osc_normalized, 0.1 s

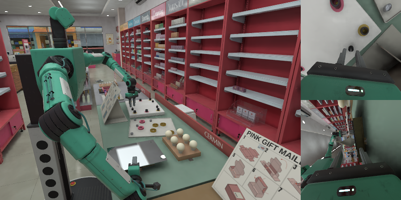R 420 -446 62, 12 99 -10, 2 -10 -99, 55. L 477 366 80, 1 0 -100, -84 -54 0, 30. Base. Camera 371 -1176 618, 16 94 -30, 98 -18 -2

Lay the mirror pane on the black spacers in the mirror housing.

[0.005, 0.036, 0.001, 0.000, 0.000, 0.000, 0.00, 0.025, 0.064, 0.106, 0.002, -0.003, 0.027, 0.46, 0.000, 0.000, 0.000]
